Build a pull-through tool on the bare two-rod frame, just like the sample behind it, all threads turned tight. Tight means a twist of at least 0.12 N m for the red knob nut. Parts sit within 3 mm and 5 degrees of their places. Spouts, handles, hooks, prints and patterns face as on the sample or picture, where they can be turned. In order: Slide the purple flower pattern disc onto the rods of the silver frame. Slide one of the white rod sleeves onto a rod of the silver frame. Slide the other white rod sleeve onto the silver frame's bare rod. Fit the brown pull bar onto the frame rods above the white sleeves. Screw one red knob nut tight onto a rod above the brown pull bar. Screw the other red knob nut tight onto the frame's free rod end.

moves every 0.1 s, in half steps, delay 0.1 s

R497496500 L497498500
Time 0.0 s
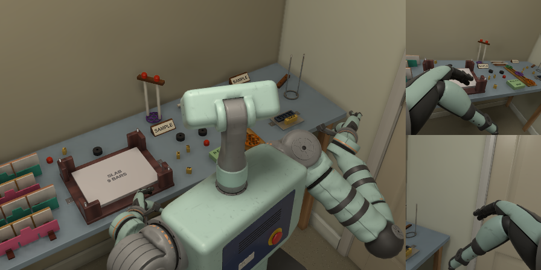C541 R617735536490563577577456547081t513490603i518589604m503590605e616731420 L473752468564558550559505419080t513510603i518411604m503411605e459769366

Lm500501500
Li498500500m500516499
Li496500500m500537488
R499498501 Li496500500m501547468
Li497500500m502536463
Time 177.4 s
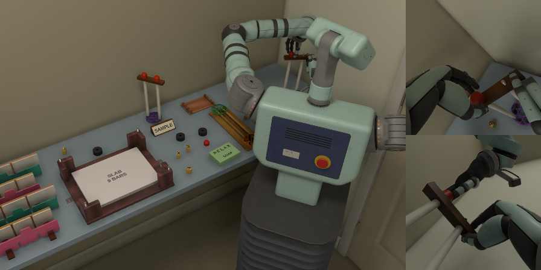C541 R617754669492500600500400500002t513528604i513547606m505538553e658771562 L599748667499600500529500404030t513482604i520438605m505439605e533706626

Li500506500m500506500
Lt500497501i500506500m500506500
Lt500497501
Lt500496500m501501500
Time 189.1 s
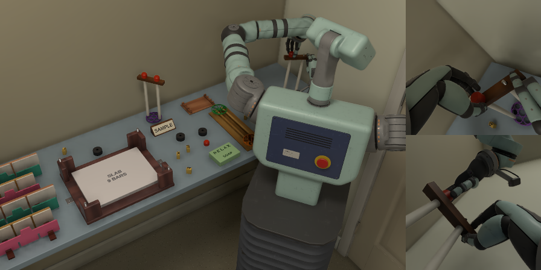C541 R617754669492500600500400500002t513528604i513547606m505538553e658771562 L599748668500600500528501404022t513478604i520444605m505444605e533706626

Lt500498500m501500500
L500496497500502500500t501486496i499506498m500507497
L500498497500508500500t503473489i498512495m499514493
L500498497500532500500t504468484i497515493m499517491
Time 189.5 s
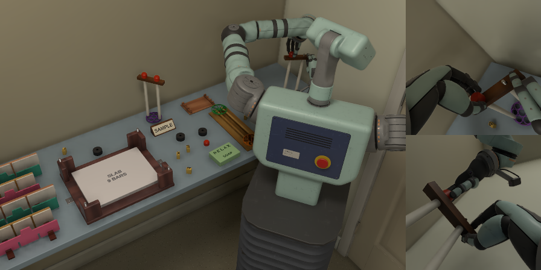C541 R617754669492500600500400500002t513528604i513547606m505538553e658771562 L599748667499600500527501404016t513476604i520448605m506446606e533706626

L500496497500556500500t502474488i498512495m499515493
L499496499500566500500t501479492i498510497m499513495
L499496499500568500500t501477490i498512496m499515494
L499496499501570499500t501476490
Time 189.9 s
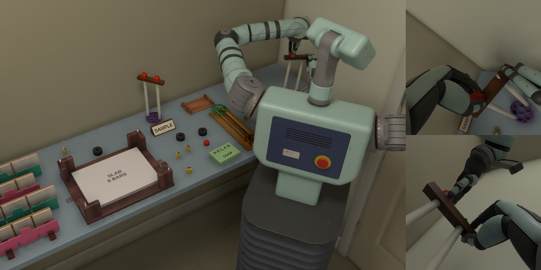C541 R617754669492500600500400500002t513528604i513547606m505538553e658771562 L599748667499600500492500400013t514474604i520449605m505446605e525712626

L500496497501566499500t500477491m500514494
L501496499500540500500t499481493i499509497m499512495
L501496499t498484494i499508497m499510495
Lt497491497i500505498m500507497
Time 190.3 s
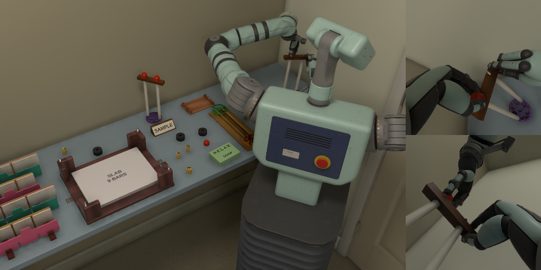C541 R616754669492500600500400500002t513528604i513547606m505538553e658771562 L599748668500600501451501413013t514474604i519449605m505447606e518717624

Lt497492498i500504499m500506498
Lm500507497
Lt498488497i499505499m500508497
hold
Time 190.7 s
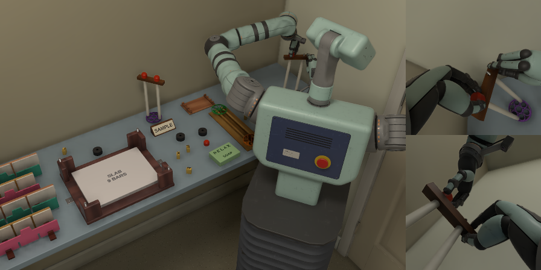C541 R617754669492500600500400500002t513528604i513547606m505538553e658771562 L599748668500600501451500413015t513475604i520449605m505446606e518717624

L500496497t498489497
Lt498490497i499504499
L500496497t498491497m500507497
Lt498492497
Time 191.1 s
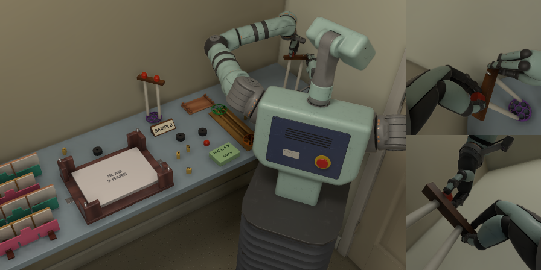C541 R616754669492500600500400500002t513528604i513547606m505538553e658771562 L599748668500600500451500413014t513475604i520449605m505446606e517717624

Li499503498
Lt499496499i500502499m500503499
L500496497500496500500t500499500i500500501m499500500
L500496497500478500500t500501500i500499500m500499500
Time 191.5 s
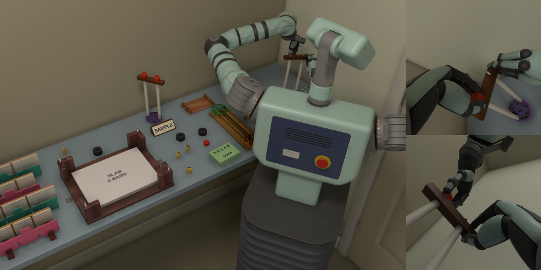C541 R616754669492500600500400500002t513528604i513547606m505538553e658771562 L599748668500600500451500413016t513476604i520448605m505446606e517717624

L501496496500448500500t500501500i500498500m500499500
L503496497500426500500t500502500m500498499
L503496497500418500500t500503500i500497500m500497500
L503496497501418501500t500507500i500492500m500493499
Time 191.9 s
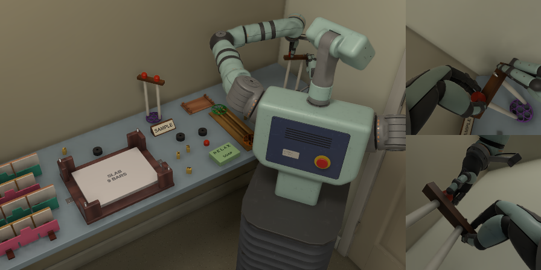C541 R616754669492500600500400500002t513528604i513547606m505538553e658771562 L599748667500600500491500400020t513477604i520446605m505443606e523713625

L501496499501418501500t500505500i500492500m500495500
L500496497501436501500i500495500m500497500
L500494497500470500500
Lm500501500
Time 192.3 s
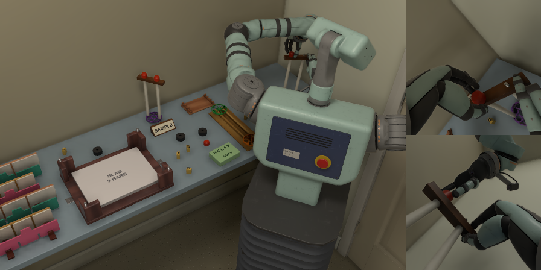C541 R617754669492500600500400500002t513528604i513547606m505538553e658771562 L599748668499600500541501409031t513483604i520439605m505438606e536705626

L500498497
hold
hold
hold
L503498497
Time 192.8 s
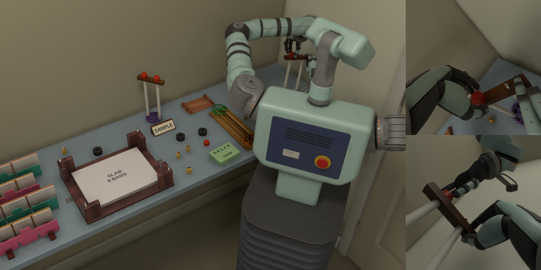C541 R617754669492500600500400500002t513528604i513547606m505538553e658771562 L599748668500600500542500409031t513483604i520439605m505439606e536704626

hold
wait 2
L501498499t500495500i500505500m500506500
L503498497t500490500
Lt500496500i500506500m500506500
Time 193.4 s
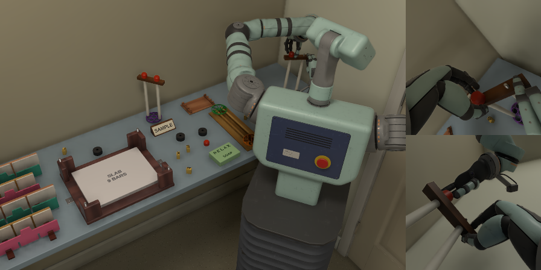C541 R617754669492500600500400500002t513528604i513547606m505538553e658771562 L599748668500600500542500409029t513482604i520440605m505440606e537704626

Lt500496500i500506500m500505500
L501496499500502500500t500497500m500501499
L501496499500508500500t501487496i499506498m500507497
L500498497500532500500t503473489i498512495m499514493
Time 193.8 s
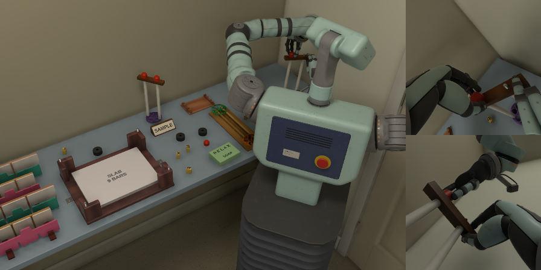C541 R617754669492500600500400500002t513528604i513547606m505538553e658771562 L600748668500600500541500409018t513476605i520447606m505445606e537704626

L500496497500556500500t504467483i497515493m499519491
L499496499501568499500t502472487i498513495m499517492
L499496499501570499500t501471486i498515494m500518492
L499496496500570500500i498515494
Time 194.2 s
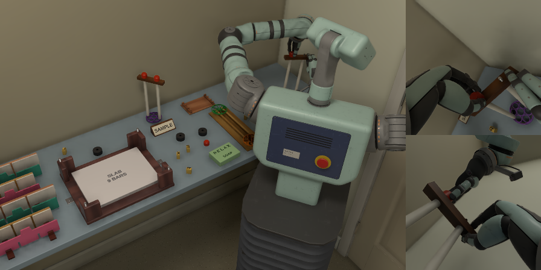C541 R617754669492500600500400500002t513528604i513547606m505538553e658771562 L600748668500600500507500400012t516472603i520449604m504446605e528710626

L501496496500572500500t499474487i497513495m500517492
L503496497500570500500t497480491i497508497m499513494
L501496499501566499500t496487495i498504498m500510496
L500496497501542499500t495492497i499503499m502508497
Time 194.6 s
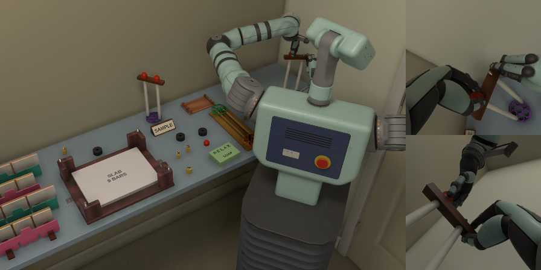C541 R617754669492500600500400500002t513528604i513547606m505538553e658771562 L600748668500600500455500411010t516471603i520450604m503446605e519716625

L500496497
Lt494491497m501509496
Lt495486495i499506498m501511495
Lt496481493i498508497m500513494
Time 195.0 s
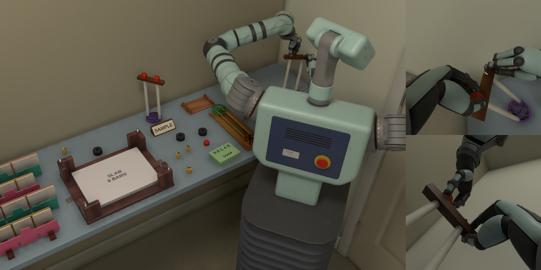C541 R617754669492500600500400500002t513528604i513547606m505538553e658771562 L599748668500600501440501420013t516473603i520449605m504446606e516718624

Lt497478491i498509497m500515493
Lt497477491i498509497
L499496496i498510497m500516493
Lt496479491m500515494
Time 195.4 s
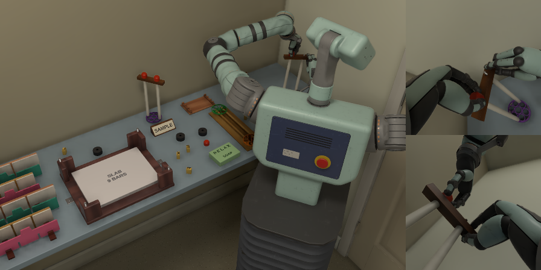C541 R617754669492500600500400500002t513528604i513547606m505538553e658771562 L599748668500600501440501420011t515472603i520450604m505446606e516718624

Lt495481492i499508497m500514494
Lt494485494i499506497m500512494
Lt494488495i499504498m500511495
Lt497494498i499502499m500506498
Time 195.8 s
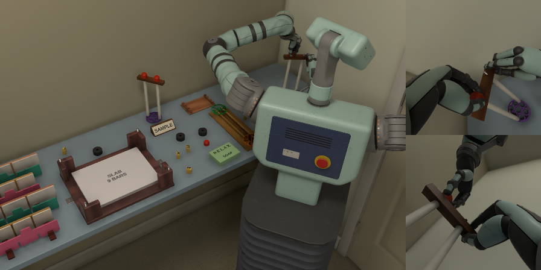C541 R616754669492500600500400500002t513528604i513547606m505538553e658771562 L599748668500600501440501420012t515472604i520450605m505445606e516718624

L503496497500496500500t501500500i500500501m500501500
L501496496499478501500t501500500i500499500m500499500
L501496496499448501500t500501500i500499500m500498500
L501496499500426500500t500501500i500498500m500498500e538480510
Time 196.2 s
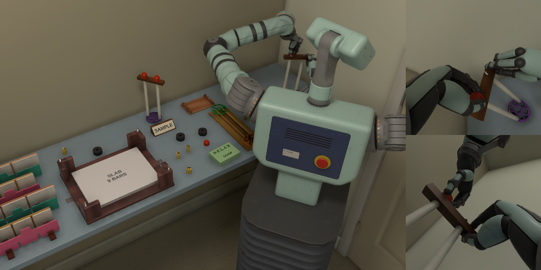C541 R616754669492500600500400500002t513528604i513547606m505538553e658771562 L599748667500600500446500416015t515474604i520448605m504444606e517717624

L501496499501420501500t500503500i500498500m500498500
L503496497501420501500t499508500i500492500m501494499
L501496499500420500500t499509500i499491500m501495499
L501494499501438499500t499506500i499491500m501498499
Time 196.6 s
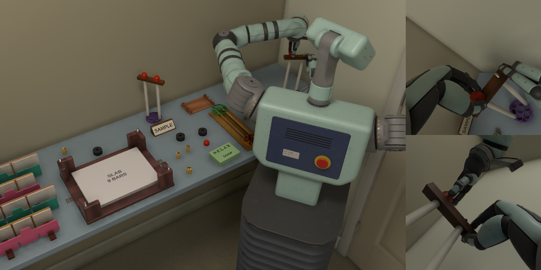C541 R617754669492500600500400500002t513528604i513547606m505538553e658771562 L599748667499600500501500400022t514477604i521445605m504440606e527711626

L501494496503470500500i500497500
Li500501500
L500498497m500501500
hold
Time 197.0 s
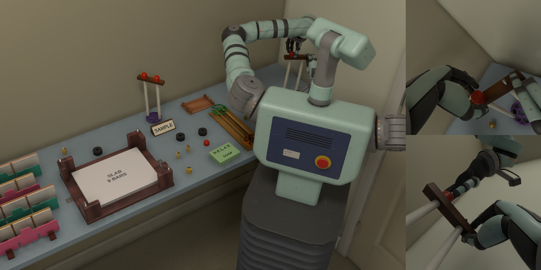C541 R617754669492500600500400500002t513528604i513547606m505538553e658771562 L599748667500600501529501404032t513483604i520438605m505438605e533707627

hold
hold
Lt499497501i500504500m500505500
Lt499491501
Lt499491500i500504500m500505500
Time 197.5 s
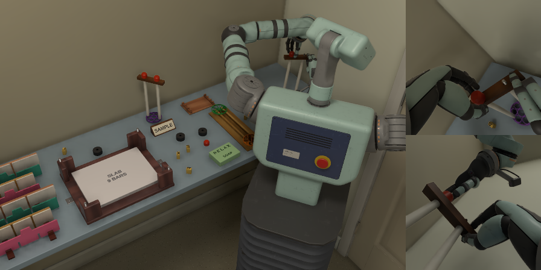C541 R617754669492500600500400500002t513528604i513547606m505538553e658771562 L599748667500600501528501404028t513482604i520441605m505441605e533707627

Lt500495500i500504500m500505500
Lt500496500i500504500m500505500
Lt500501500i500504500m500500499
Lt501488496i499504499m500506497
